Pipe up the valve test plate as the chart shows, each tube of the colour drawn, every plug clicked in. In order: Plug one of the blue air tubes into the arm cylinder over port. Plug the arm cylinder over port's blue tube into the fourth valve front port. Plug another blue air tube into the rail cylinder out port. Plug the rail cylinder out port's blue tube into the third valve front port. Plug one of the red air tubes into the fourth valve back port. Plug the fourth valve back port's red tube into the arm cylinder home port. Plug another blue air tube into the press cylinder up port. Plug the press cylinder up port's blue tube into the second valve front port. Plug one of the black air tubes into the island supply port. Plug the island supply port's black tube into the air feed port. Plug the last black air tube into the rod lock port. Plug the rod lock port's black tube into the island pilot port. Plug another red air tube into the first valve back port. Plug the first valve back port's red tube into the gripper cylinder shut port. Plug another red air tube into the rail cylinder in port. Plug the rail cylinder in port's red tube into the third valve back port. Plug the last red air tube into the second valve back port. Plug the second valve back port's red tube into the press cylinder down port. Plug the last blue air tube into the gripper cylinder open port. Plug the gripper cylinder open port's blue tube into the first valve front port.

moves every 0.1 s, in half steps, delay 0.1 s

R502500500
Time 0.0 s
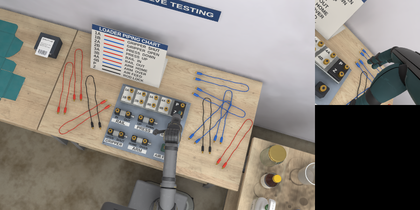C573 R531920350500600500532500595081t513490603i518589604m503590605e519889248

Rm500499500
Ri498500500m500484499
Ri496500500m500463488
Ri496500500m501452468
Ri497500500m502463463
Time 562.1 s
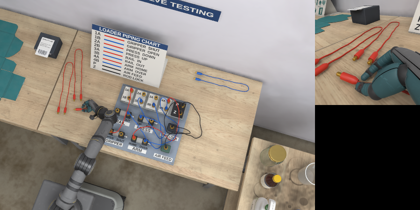C573 R407991389423563487484500599002t514529604i513551605m506537558e425930303

Rm500500502
Rt498496501
Rm500500502
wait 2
R500504498498502508500
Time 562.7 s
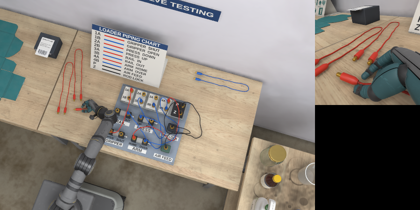C573 R407991389423563487484500599007t514525605i513553605m506537562e425930303

R502506499498506516500t497498500
R503508497496508524500
R503510497496510524500
R500508498498508518500t496499500
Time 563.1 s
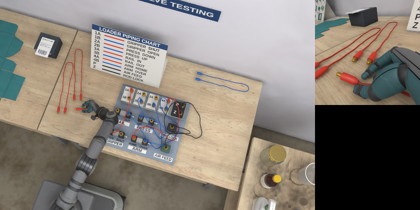C573 R407991389418556489487500599007t514525605i513553605m506537562e426931303

Ri499500500
R498506500499502504500
hold
Rt496499500
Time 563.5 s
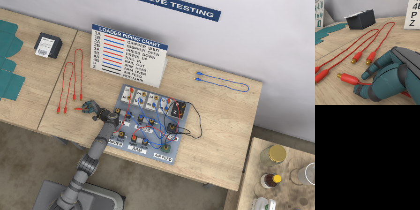C573 R408991389414551491490500599007t513525605i513553605m506537562e428933303

Rt498502500i500497500
Rt499505500i501495500
hold
Rt499506500i500494500
Rt498506500i500494500
Rt498506499i500494499
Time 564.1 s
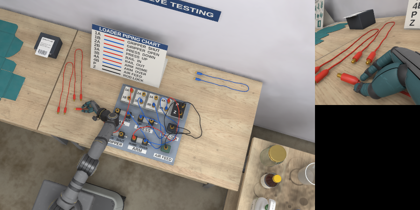C573 R407991389414551491490500599002t514528605i514549606m506537562e428933303

Rt499507499i501494499
Rt499506498i501493498
Rt499509497i501490497m500500498
Rt499510496i502488496m500500497
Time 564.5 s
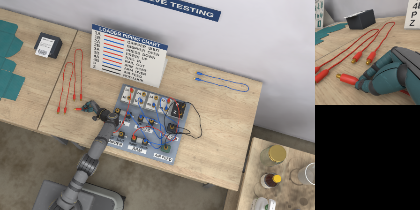C573 R407991389414551491490500599000t515533605i514545606m506537562e428933303

Rt499511496
Rt499512496i502488496m500500497
Rm500500497
hold
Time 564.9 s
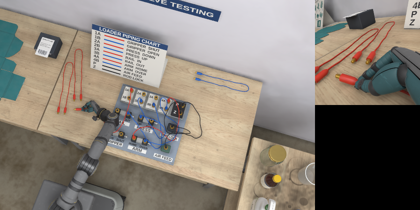C573 R407992389414551491490500599000t515533605i515544606m506537559e428933303

Rm500500497
R500500500
R500494500m500500498
R500492500m500500498
Rt499511496i501490496
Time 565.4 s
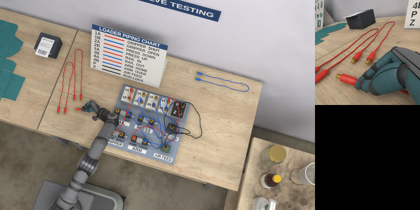C573 R407991389414551491490500599000t515533605i514544606m506537555e428933303

Rt499507498i501494498m500501499
Rt499506498i501495498m500501501
R500498498m500500502
hold
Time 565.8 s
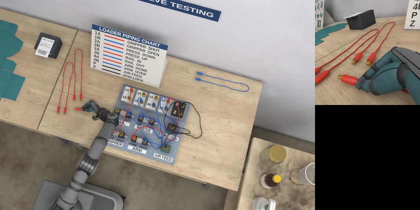C573 R407991389414551491490500599000t514534605i514542605m506537553e428932303

Rt500508498i501495498m500499502
Rt500509498
R500498500t500505499i500499500m500500502
Rt501499499i499508501m500500504
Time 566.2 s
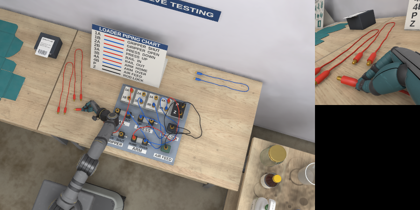C573 R407990389414551491490500599000t512532605i515539604m506537556e428932302

Rt500495499i498513501m500500505
R500498500t500494499m500500505
hold
hold
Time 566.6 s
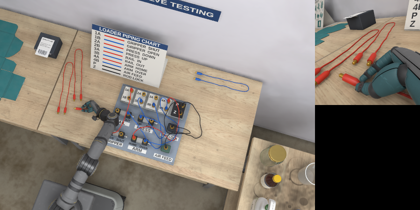C573 R407990389414551491490500599001t512529605i513548606m506536561e428932302

hold
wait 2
R498490500t500495500i500505500
R494482499500504498500t500494500i500506500
R484476498501510494500
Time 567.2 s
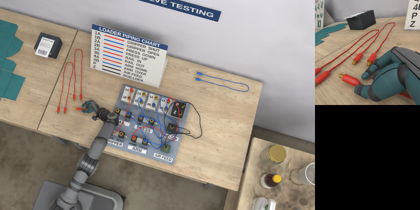C573 R407990389414551491490500599007t512525604i513553605m506537563e428932302

R474480498501514488500
R470494497501518486500
R470510497501516486500
R480520497500512490500
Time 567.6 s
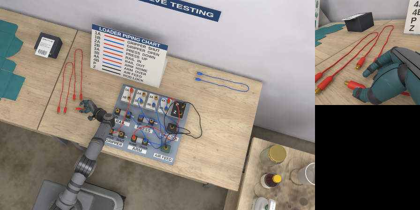C573 R405987389416554496495500600014t512521604i513558605m506537563e426924300

R488520497
R496512499
hold
hold
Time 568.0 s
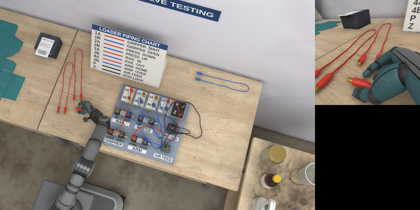C573 R401990389419558501501500600014t512521604i513558605m506537563e425922299

Rt501504500i500497500
Rt501506500i500495500
Ri500495500
Rt500504500i500495500
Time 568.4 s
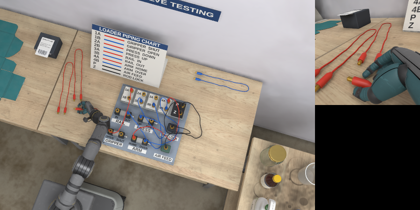C573 R401991389419558501501500600011t513523604i513556605m506537563e425922299

Rt499504500i500495500
Rt499504500i500495500
Rt500504500i501494500
Rt501503499i501496499
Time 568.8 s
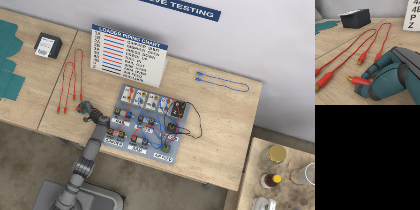C573 R401990389419558501501500600005t513527605i513552606m506537563e425922299

Rt501507498i501492497m500500497
Rt501507497
Rt501510497i501491497
Rm500500497
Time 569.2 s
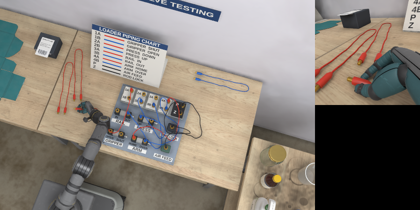C573 R401991389419558501501500600003t513528605i513550605m506537560e425922299

Rt501509498
Rm500500497
hold
Rm500500497
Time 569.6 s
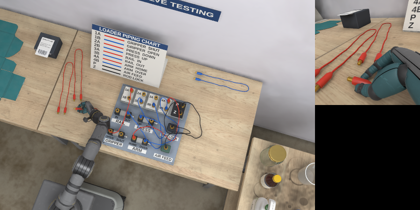C573 R401991389419558501501500600003t513528604i513550606m506537558e425922299

hold
R500488502500502500500
R499468506m500501498
R497440514500504502500
R495416521501506504500
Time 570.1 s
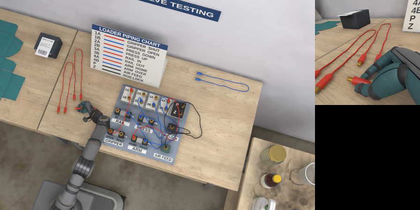C573 R401989389419559502502500600003t513528605i513550606m506537555e424921299

R491396531502510509500
R487384538503514513500
R481378547502516517500
R477378554504520519500
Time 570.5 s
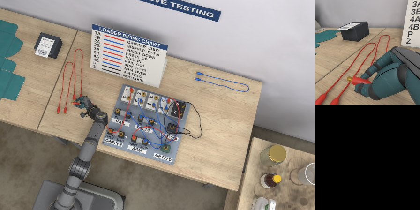C573 R400974394417556506506499600003t513528605i513550606m506538553e421916297

R474380558505522522500
R473382559505524524500
R475380560504524526500
R476380558504524526500
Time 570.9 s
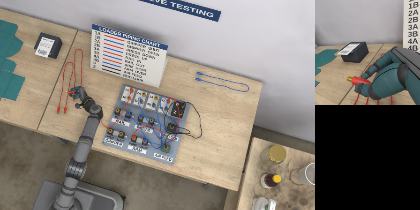C573 R396955403413546516518499598003t513528605i513550606m506538553e418913296

R479378555507522524500
R482374549507520522500
R487380536506514518500
R498396516504506511500
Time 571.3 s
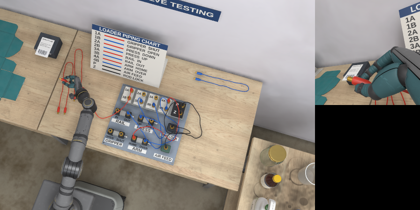C573 R392935412410533528530500595003t513528605i513550606m506538553e414912297

R513442489500496498500
R524504459497486485500
R533560440496480474500
R535596432493476470500
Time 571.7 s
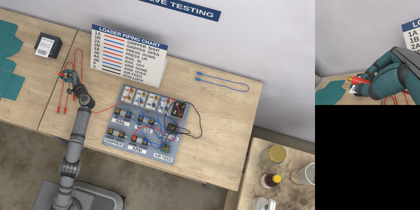C573 R392923413410532529530499595003t513528605i513550606m506538553e412911297

R532608434491474469500
R530614435489472469500
R527616439487470468500
R524618442488470466500
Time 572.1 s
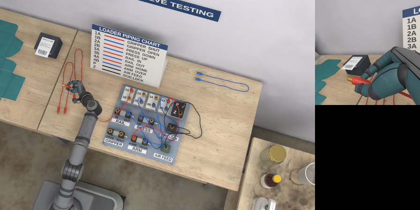C573 R398940402413547515517500599003t513528605i513550606m506538553e416909293

R523620448486470466500
R519624453485470468500
R516626459485470468500e500530527
R513628464487470468500e499534531
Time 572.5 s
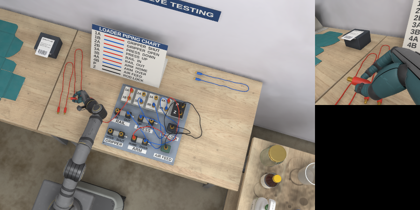C573 R401960392422563498501505600003t513528605i513550606m506538553e418911295

R509624469490472471500e496536532
R508614475493474476500
R504594482496480481500
R503568488497486485500
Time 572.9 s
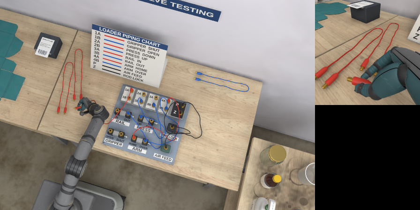C573 R404980387435574482487512598003t513528605i513550606m506538553e418917299

R501542494
hold
R500508498500498498500
hold
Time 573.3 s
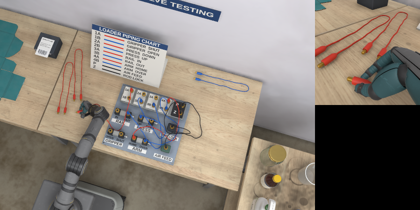C573 R404990385441578477481514597003t513528605i513550606m506538553e418920302

hold
hold
R504486507503506505500
R510472517506512510500
R521460534510520517500
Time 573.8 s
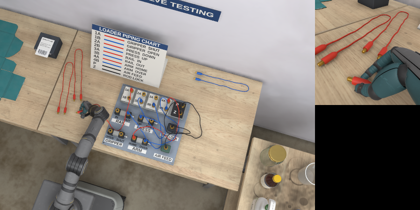C573 R404990385441578478481514597003t513528605i513550606m506538553e418920302

R529456550512526519500
R539462571512532517500
R543474586512534511500
R545490597511534507500
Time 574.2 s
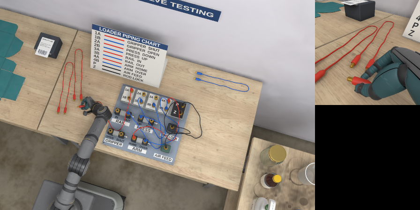C573 R408983392433573490493507599003t513528605i513550606m506538553e420922302

R542508600511532505500
R536526591510526502500
R531540577508520502500
R524542555504514501500
